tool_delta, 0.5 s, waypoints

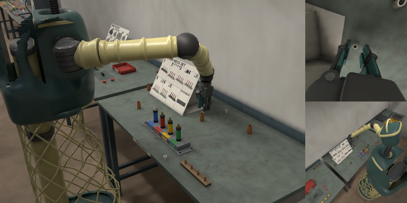R 266 901 1798, -4 100 8, 49 9 -87, 36. Base. Camera 957, -2 43 90, 100 5 0

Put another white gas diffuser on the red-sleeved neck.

R499498507500499500500 B500500500
